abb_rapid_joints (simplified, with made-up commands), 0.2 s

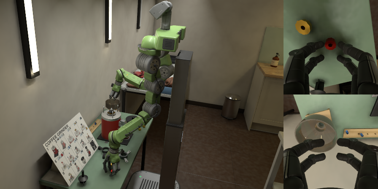R joints 12 -23 45 82 149 108 43, 473 -269 921, 26 0 -97, 0 100 0, 24, tips 18 -20 130, 18 20 131, -18 20 131, -18 -20 131. L joints 56 -25 14 86 157 80 72, 222 411 738, 7 12 -99, -87 50 0, 30, tips 19 23 147, 18 -23 146, -18 -23 147, -18 23 147. Torso joints 837. Base. Camera -216 1537 1811, 21 -89 -40, -96 -26 7
T_ROB_R: MoveAbsJ [12.4,-23.4,45.2,81.9,148.7,107.9,43.4], v10, fine, tool0;
T_ROB_R: g_MoveTo 23.8;
T_ROB_R: Set_thumb [18.2,-19.6,130.2];
T_ROB_R: Set_index [18.4,20.3,130.5];
T_ROB_R: Set_middle [-18.4,20.0,130.7];
T_ROB_R: Set_ring [-18.4,-19.6,130.7];
T_ROB_L: MoveAbsJ [56.1,-24.5,13.8,86.1,157.0,79.6,71.6], v10, fine, tool0;
T_ROB_L: g_MoveTo 29.8;
T_ROB_L: Set_thumb [18.6,22.8,146.6];
T_ROB_L: Set_index [18.4,-23.0,146.4];
T_ROB_L: Set_middle [-18.4,-23.5,146.6];
T_ROB_L: Set_ring [-18.4,23.4,146.7];
Set_torso [837.1];
Set_base [0.0,0.0,0.0];

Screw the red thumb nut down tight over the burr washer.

T_ROB_R: g_MoveTo 23.6;
T_ROB_R: Set_thumb [18.2,-19.5,130.2];
T_ROB_R: Set_index [18.4,20.4,130.4];
T_ROB_R: Set_middle [-18.4,19.6,130.8];
T_ROB_R: Set_ring [-18.4,-18.9,130.7];
T_ROB_L: MoveAbsJ [56.1,-24.5,13.7,86.0,157.2,79.3,71.7], v10, fine, tool0;
T_ROB_L: g_MoveTo 24.5;
T_ROB_L: Set_thumb [18.6,18.8,146.5];
T_ROB_L: Set_index [18.4,-19.5,146.4];
T_ROB_L: Set_middle [-18.4,-19.5,146.6];
T_ROB_L: Set_ring [-18.4,19.4,146.7];
Set_base [0.1,0.0,0.0];
